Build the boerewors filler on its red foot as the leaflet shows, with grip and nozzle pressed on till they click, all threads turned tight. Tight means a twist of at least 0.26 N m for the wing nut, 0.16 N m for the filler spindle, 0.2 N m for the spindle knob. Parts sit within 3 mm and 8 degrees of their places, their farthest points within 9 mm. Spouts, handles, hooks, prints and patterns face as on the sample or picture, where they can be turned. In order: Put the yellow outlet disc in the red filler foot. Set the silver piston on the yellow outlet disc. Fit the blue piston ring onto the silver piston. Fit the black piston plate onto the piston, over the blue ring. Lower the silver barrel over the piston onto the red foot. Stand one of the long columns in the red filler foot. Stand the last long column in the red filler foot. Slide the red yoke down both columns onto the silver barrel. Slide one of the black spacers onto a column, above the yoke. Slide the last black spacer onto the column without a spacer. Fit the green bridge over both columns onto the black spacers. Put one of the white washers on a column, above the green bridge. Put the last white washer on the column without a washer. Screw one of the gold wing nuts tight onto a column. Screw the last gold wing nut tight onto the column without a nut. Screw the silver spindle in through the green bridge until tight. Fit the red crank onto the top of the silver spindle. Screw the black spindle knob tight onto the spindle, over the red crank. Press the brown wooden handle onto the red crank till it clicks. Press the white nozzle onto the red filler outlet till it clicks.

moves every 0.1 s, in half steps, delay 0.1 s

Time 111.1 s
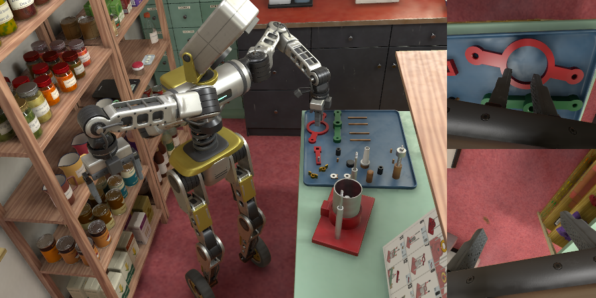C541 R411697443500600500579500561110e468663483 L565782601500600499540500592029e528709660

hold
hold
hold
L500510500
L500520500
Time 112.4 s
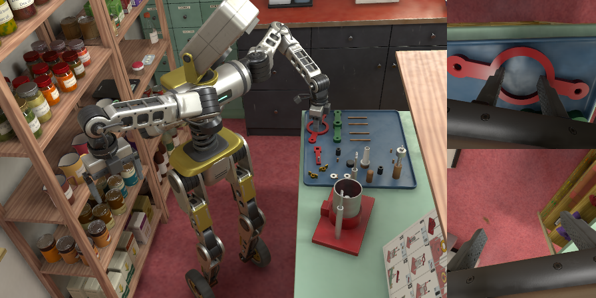C541 R411697443500600500579500561110e467663483 L565790603500600500539500592049e529709660

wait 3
L498482490
L496464476
L494452448500502500500e532502489
L492446423e559512475
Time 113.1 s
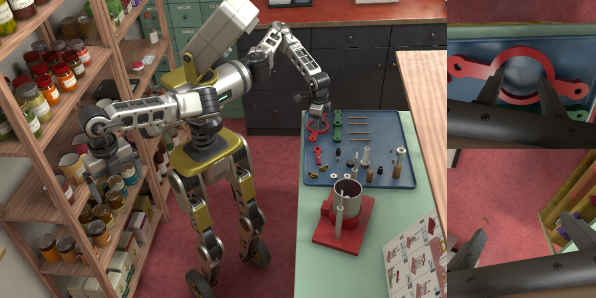C541 R411697443500600500579500561110e467663483 L564785599500600500539500592049e530709660

L490442409
L489440407500502500500
L488440408
L488442408
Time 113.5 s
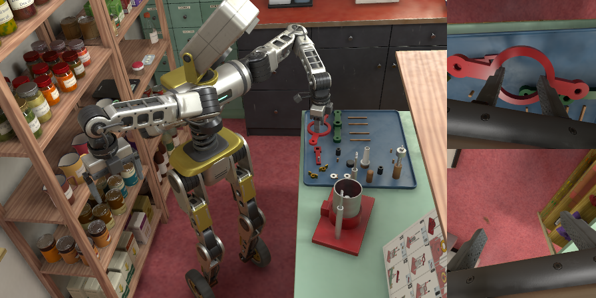C541 R411697443500600500579500561110e468663483 L562773579500600500541500591049e547709651

L487442406
L489442407500502500500
L489442407
L489440405
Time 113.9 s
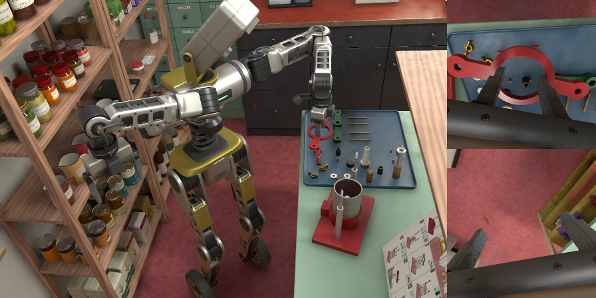C541 R411697443500600500579500561110e468663483 L559760559500600501541499591049e567704633

L489440405e545450395
L489440407498502501500
L489442407
L491444406500502500500
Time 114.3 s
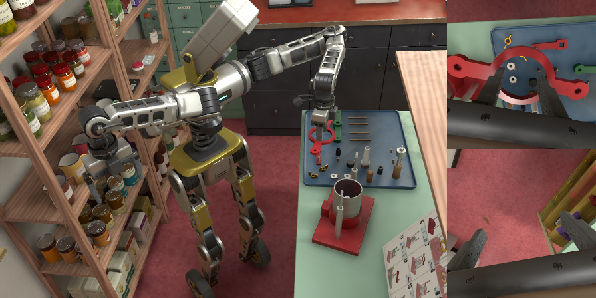C541 R411697443500600500579500561110e468663483 L557747538500600500542500591049e578694609

L499446403
L504448401
L511452402497502499500e489466411
L518458402e484472414
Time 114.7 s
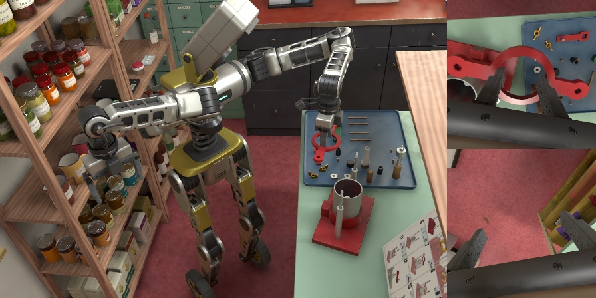C541 R411697443500600500579500561110e467663483 L557735516500600501543499590049e579685587

L526460400e477476414
L532464400500502500500
L535466401
L533470406
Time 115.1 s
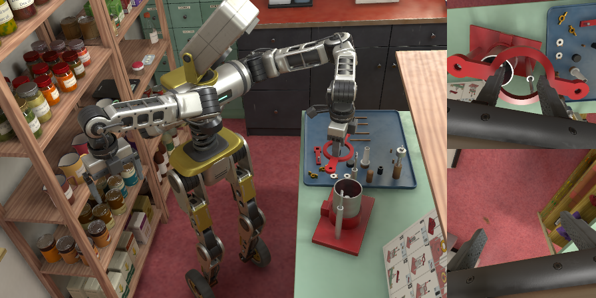C541 R411697443500600500579500561110e468663483 L562727494499600501544499590049e574680567

L527482428
L518492454
L510498478
hold
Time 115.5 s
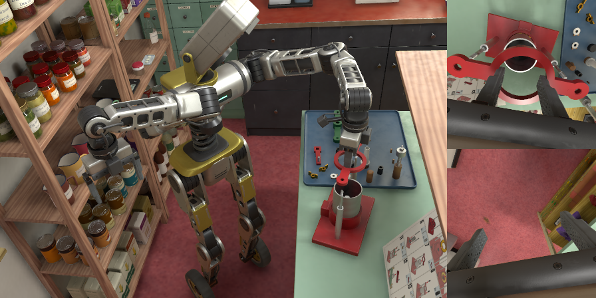C541 R411697443500600500579500561110e468663483 L567724480499600501544499590049e566680552

hold
hold
hold
L501512502
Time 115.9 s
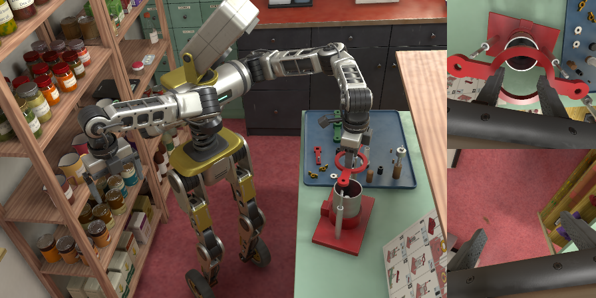C541 R411697443500600500579500561110e467663483 L567724480500600501544500590049e566680551

L501526502497502499500
L501532502
L500528500
L500524500
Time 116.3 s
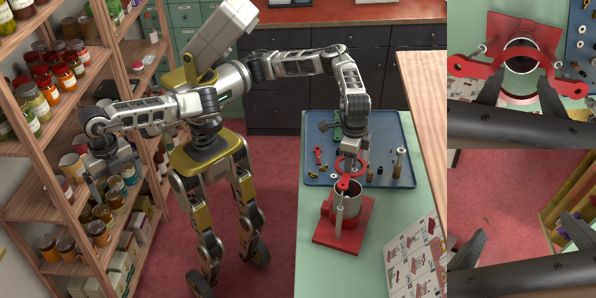C541 R411697443500600500579500561110e467663483 L567730480500600499545500589049e568682552

L500520500
L501526502
L501540502
L500552500
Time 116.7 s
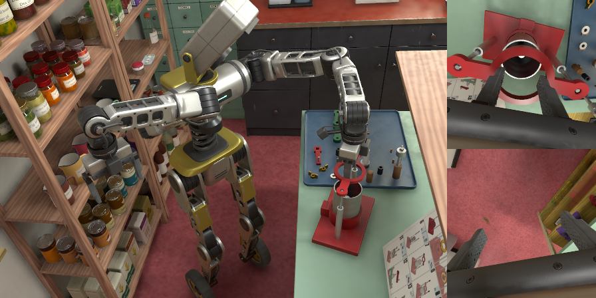C541 R411697443500600500579500561110e467663483 L567736480500600500544500590049e568685552

L500556500500500500500e504518500
L500552500
L500536500
L500524500
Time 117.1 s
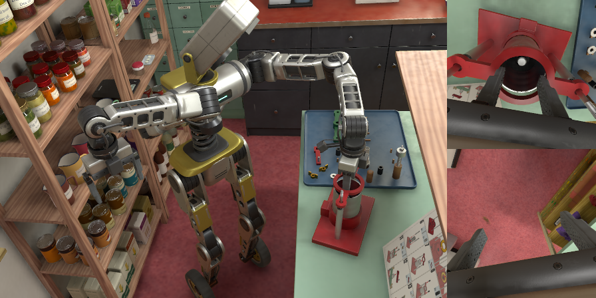C541 R411697443500600500579500561110e467663483 L567748480500600500544500590049e570689552

L500516500
hold
hold
hold
L500500500500500500490
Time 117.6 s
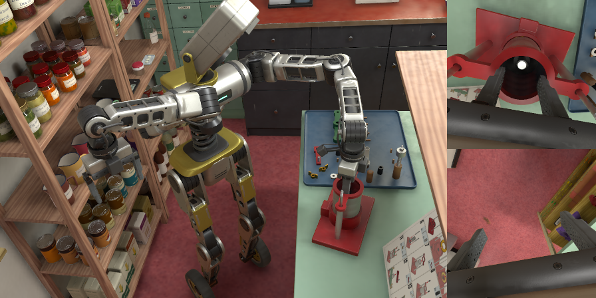C541 R411697443500600500579500561110e467663483 L567751480500600500544500590049e570691552

L500500500500500500490
L500500500500500500490
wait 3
L500500500500500500493
hold
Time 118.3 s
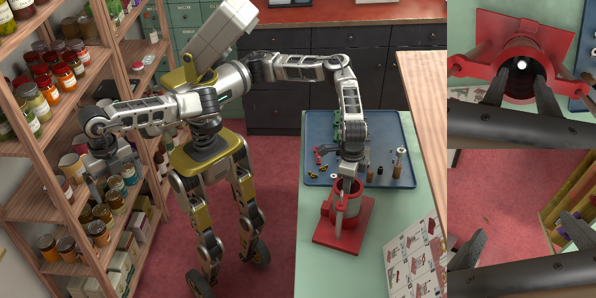C541 R411697443500600500579500561110e467663483 L567751480500600500544500590039e570691552

hold
hold
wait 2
L498482505500496500500
L494466516500490500500
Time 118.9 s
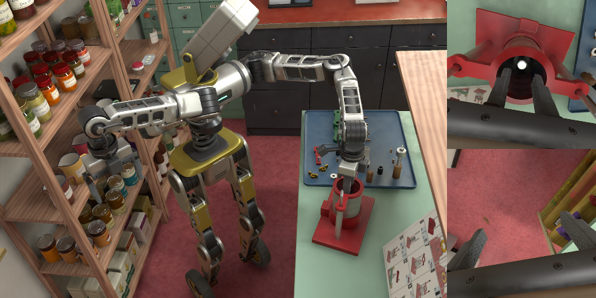C541 R411697443500600500579500561110e467663483 L567751480500600500544500590032e570691552

L484466546500472500500
L475476575500452500500
L473488591500440500500
L475498597501438502500
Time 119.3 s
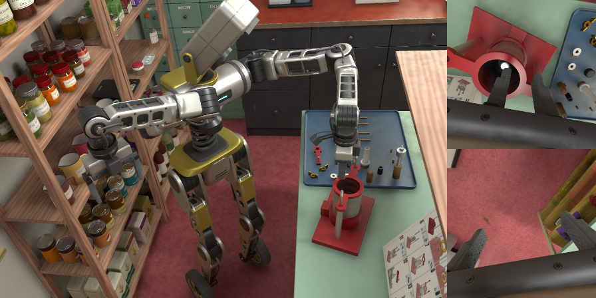C541 R411697443500600500579500561110e467663483 L563744492500600499519501598032e574687561

L485510595503436501500e520492585
L497522592503436501503
L511536589501438502500
L521546587501438502500
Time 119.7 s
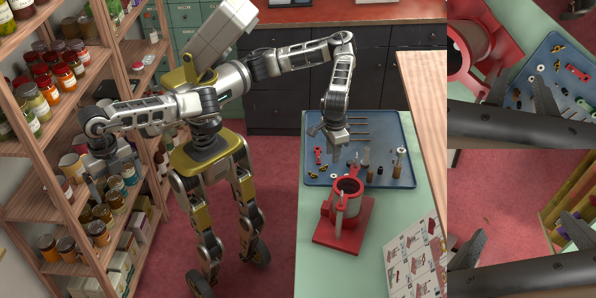C541 R411697443500600500579500561110e467663483 L561747513500600500471501596035e578686580

L526552584501438502500
L528554584502440499500
L530554583502440499500
L530552583500440500500
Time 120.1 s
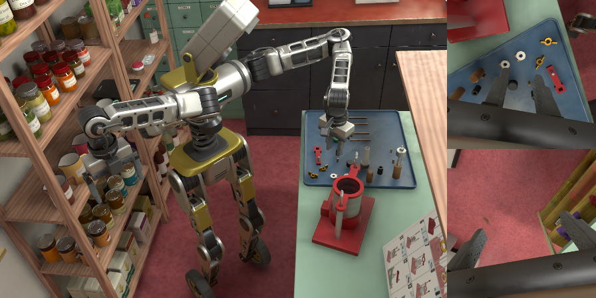C541 R411697443500600500579500561110e467663483 L567759531500600500431500572035e580693599

L530552583500440500500
L530552583502440499500
L529552579503442501500
L526548574501446502500
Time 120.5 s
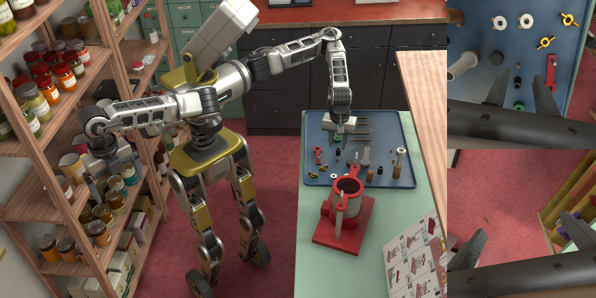C541 R411697443500600500579500561110e467663483 L574770550500600500406500534035e575700618

L519540557500460500500
L514530538499474498500
L507516517502486499500
L502504504502496499500
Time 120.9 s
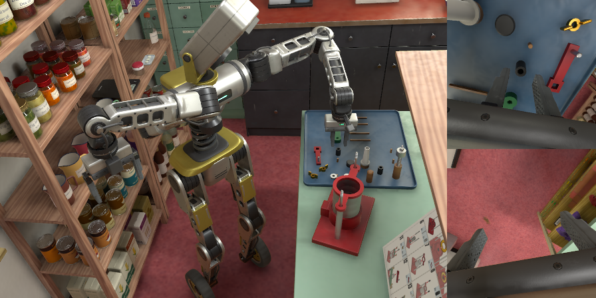C541 R411697443500600500579500561110e467663483 L578778561500600500400500507035e569704630

L500500500
hold
L500502500
L500510500
L500522500498500501500
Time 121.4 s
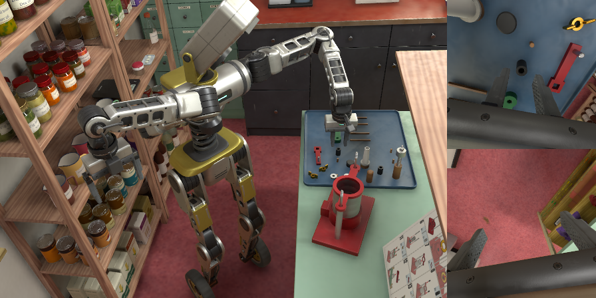C541 R411697443500600500579500561110e468663483 L578779561500600500400500506035e569704630

L500532500
L500534500
L499528498
L499518498
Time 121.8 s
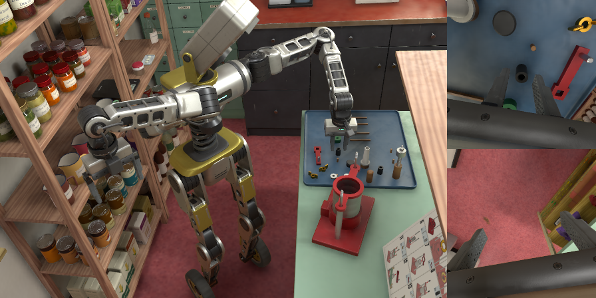C541 R411697443500600500579500561110e468663483 L578785561500600500400500506035e570705628

L500510500
hold
hold
L500498500500500500478
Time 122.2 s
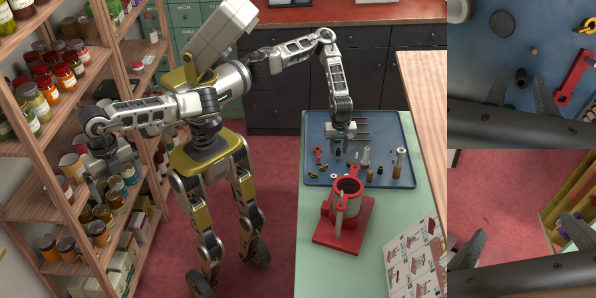C541 R411697443500600500579500561110e468663483 L578788561500600500400500506035e571705627

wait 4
L500500500500500500494
hold
hold
L499482492500508500500
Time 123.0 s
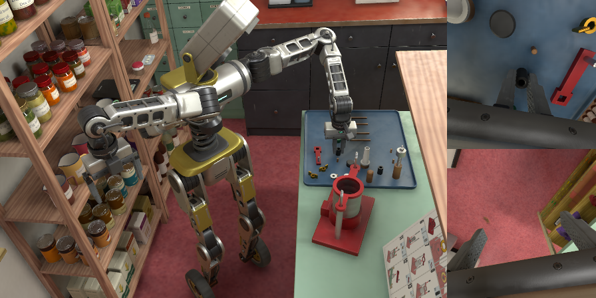C541 R411697443500600500579500561110e468663483 L578787561500600500400500506017e570705627

L499460481500518500500
L500442459500536500500
L501432439500554500500
L499428431500564500500e526474442
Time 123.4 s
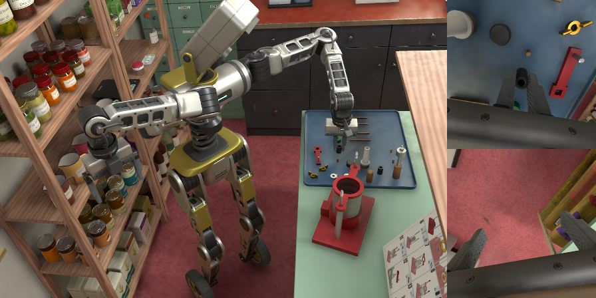C541 R411697443500600500579500561110e468663483 L577780556500600499402500521017e572704625

L498426427500568500500e525466435
L500424426500568500500
L500424426500566500500
L500424426500566500500
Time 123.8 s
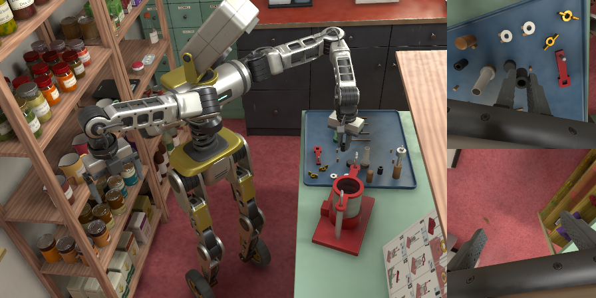C541 R411697443500600500579500561110e468663483 L577763540500600500425500566017e577697612

L498426427500568500500
L498426427500568500500
L500424426500568500500
L500424426500568500500e493460427
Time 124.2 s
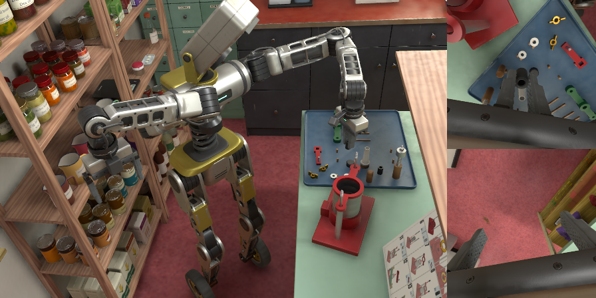C541 R411697443500600500579500561110e468663483 L577746524500600500467500594017e579690596

L500426426500568500500
L499428429499566498500
L499434435497560499500
L500450448498548501500
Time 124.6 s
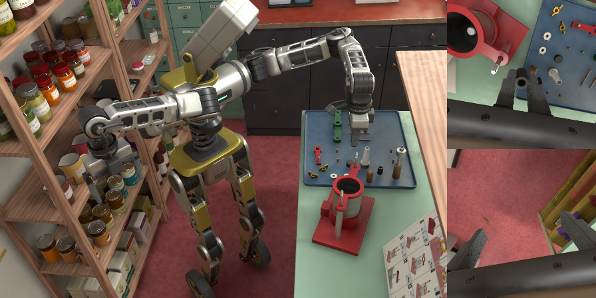C541 R411697443500600500579500561110e468663483 L577730508500600501518499598017e577682579

L499470461500536500500
L500488480500520500500
hold
hold
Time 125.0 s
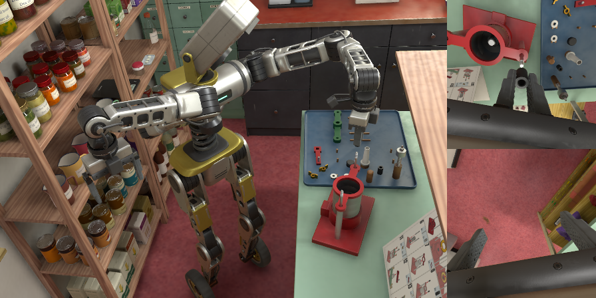C541 R411697443500600500579500561110e467663483 L577722499499600500544500590017e574680570

L500500500
L500502500
L500512500
L500526500501500497500
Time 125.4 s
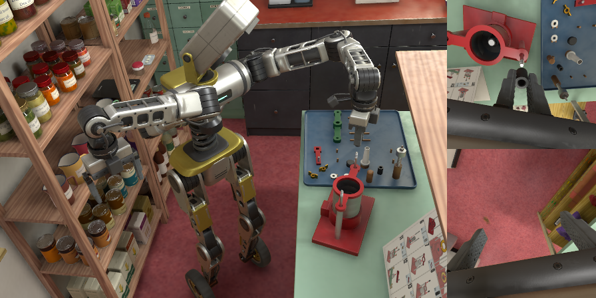C541 R411697443500600500579500561110e467663483 L577722499499600500544500590017e575680570

L500532500
L500530500
L501524502
L500518500
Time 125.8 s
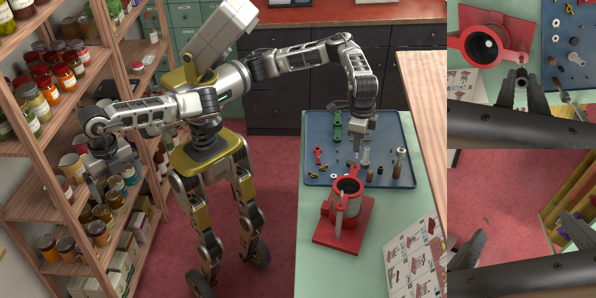C541 R411697443500600500579500561110e467663483 L577727499500600501544499590017e575682570

L500524500
L500534500e503508503
L500546500e504512505
L500554500e505518502
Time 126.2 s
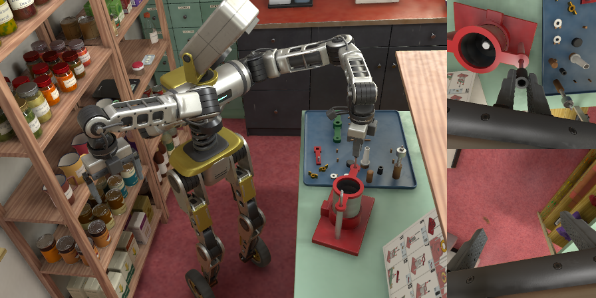C541 R411697443500600500579500561110e467663483 L577734499500600501544499590017e576684571

L500548500
L500532500
L500522500
L500516500
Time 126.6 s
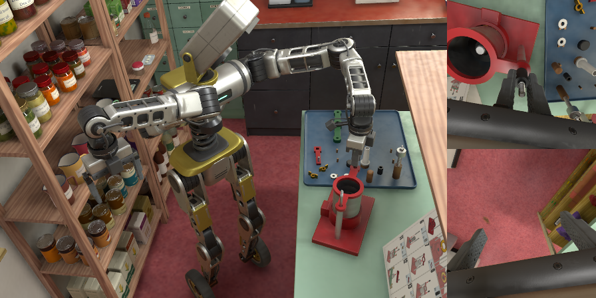C541 R411697443500600500579500561110e468663483 L577744499500600501544499590017e577688571

hold
L500502500
hold
hold
L500502500500500500515
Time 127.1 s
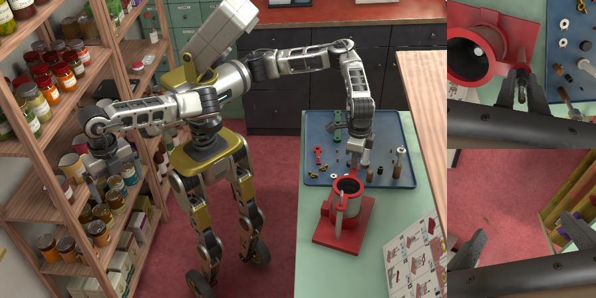C541 R411697443500600500579500561110e468663483 L577746499500600500544499590017e577689571

hold
hold
hold
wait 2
L500480500
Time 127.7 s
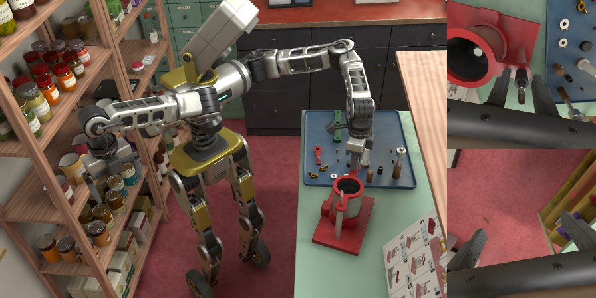C541 R411697443500600500579500561110e468663483 L577746499500600500544499590032e577689571

L500456500
L506428504499496498500
L517416515500486496500
L537448537502466488500
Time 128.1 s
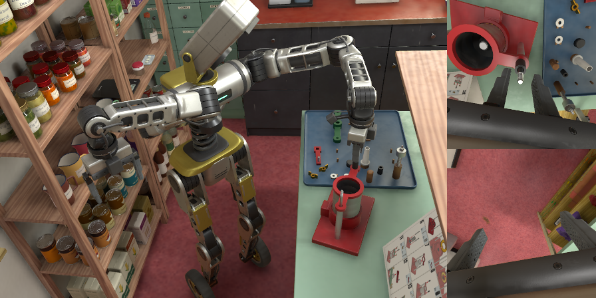C541 R411697443500600500579500561110e468663483 L578734500502600500542499591032e577685572

L558494556504448483503
L571524566503440481500e508502551
L572536570502438480500e507506549
L570540569503438477500
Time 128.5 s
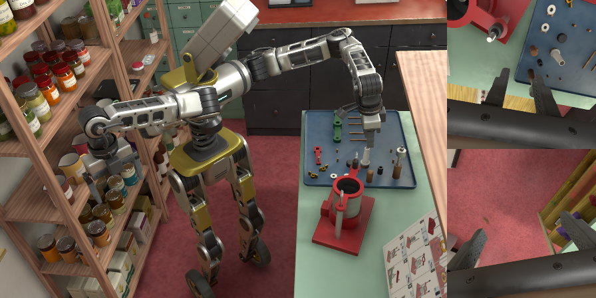C541 R411697443500600500579500561110e468663483 L591734512513599505503495600035e578683580

L566546566503440477500
L559562558501446482500
L546580548500456485500
L532594534502470488500
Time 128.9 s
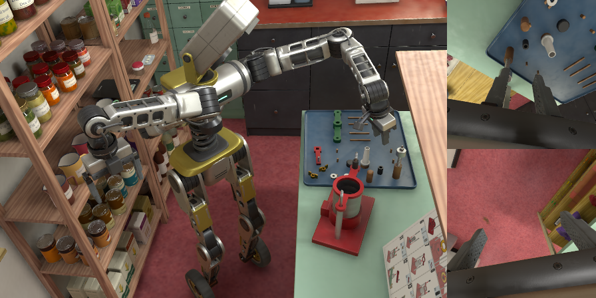C541 R411697443500600500579500561110e467663483 L604746526524596515460496592035e579687588

L521600519501482491500
L517602515500488494500e504528494
L512598514498490494500e503528492
L509576511498492494500
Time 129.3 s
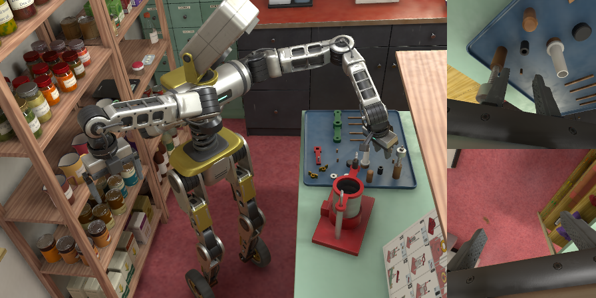C541 R411697443500600500579500561110e467663483 L609768531527594519447498585035e580694589

L507552506498494496500
L503526501
L500508500
hold
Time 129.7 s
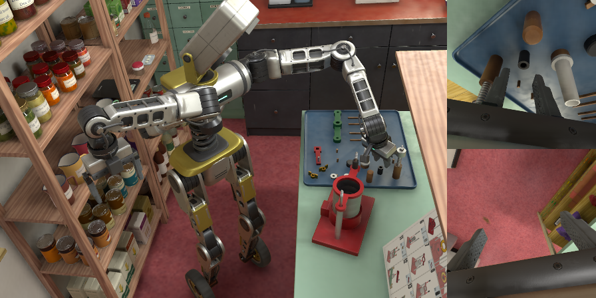C541 R411697443500600500579500561110e467663483 L610778532529594519444500583035e581699587

hold
hold
L500512500
L498524501501498502500
L498532501
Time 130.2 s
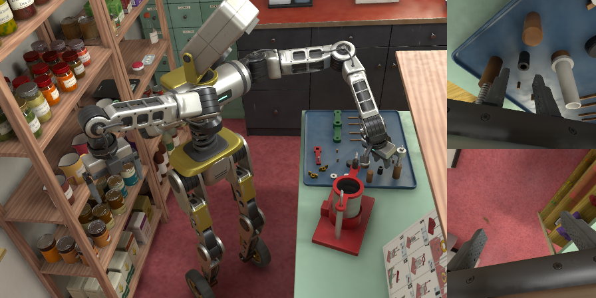C541 R411697443500600500579500561110e467663483 L610780532528594519444500583035e581699587

L500534500500500500500
L501528502
L500518500
L500510500
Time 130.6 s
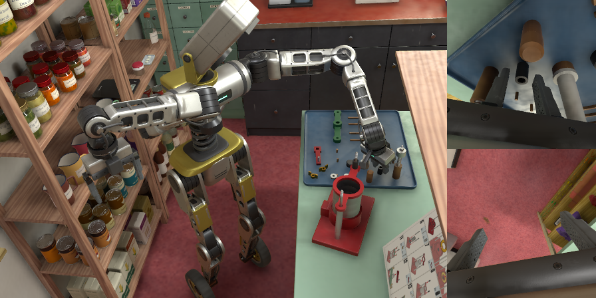C541 R411697443500600500579500561110e467663483 L610786532528594519444500583035e581702585

hold
hold
L500498500500500500477
hold
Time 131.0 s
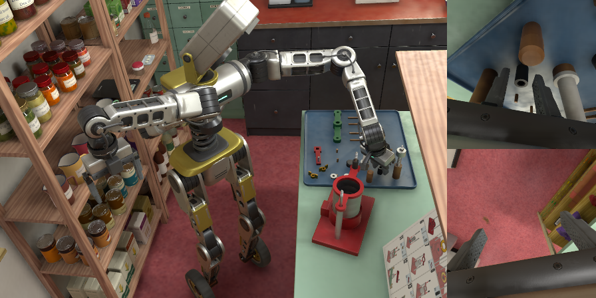C541 R411697443500600500579500561110e467663483 L610787532528594519444500583032e581703585

hold
hold
L500500500500500500495
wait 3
L500482500
L500458500
L499430498
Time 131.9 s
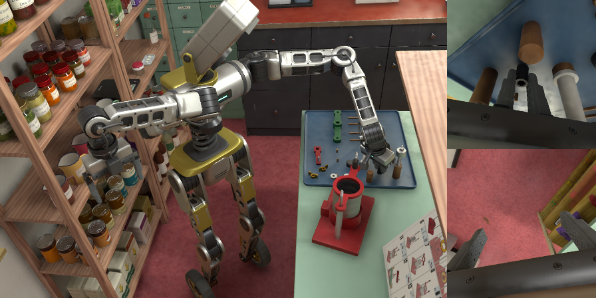C541 R411697443500600500579500561110e467663483 L610785532528594519444500583017e581702585

L496410495500502500500
L491400489500506500500
L487400479501508502500
L478404468501512502500e495458487
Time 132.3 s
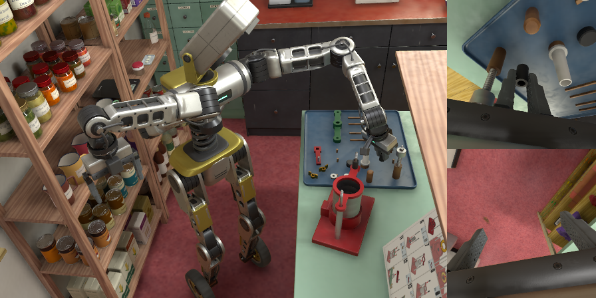C541 R411697443500600500579500561110e467663483 L609767531529594518446501584017e581696589

L472410458501516502500
L464416450501520502500
L459424443499524503500
L454432437499528503500
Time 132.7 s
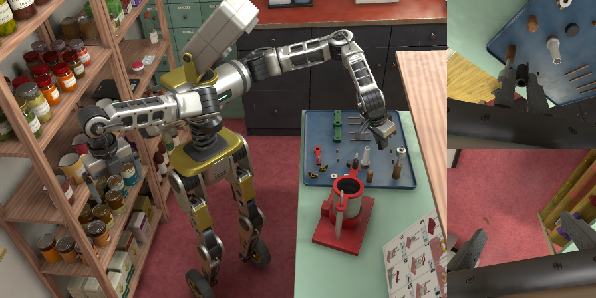C541 R411697443500600500579500561110e468663483 L603746522529594515456499590017e579687585

L452438431499528503500
L448448426500530500500
L445458421500534500500
L442468418500534500500e475476439
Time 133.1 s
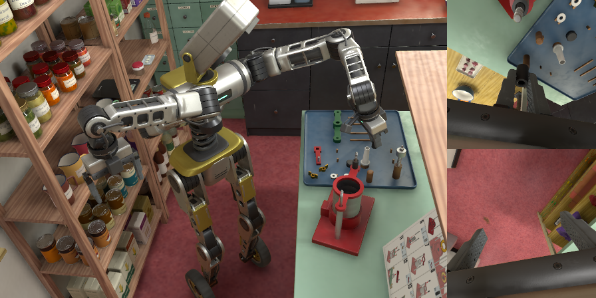C541 R411697443500600500579500561110e468663483 L592733507530595508477499597017e576681575

L439474417497534499500
L441478414499536498500
L441480414499536498500
L439482415499536498500
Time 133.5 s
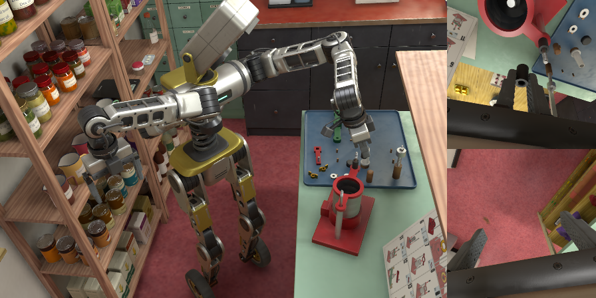C541 R411697443500600500579500561110e468663483 L579726489532595499504499600017e570677561

L439482415499536498500
L439482415497536499500
L444484422497534499500
L458490440499526498500
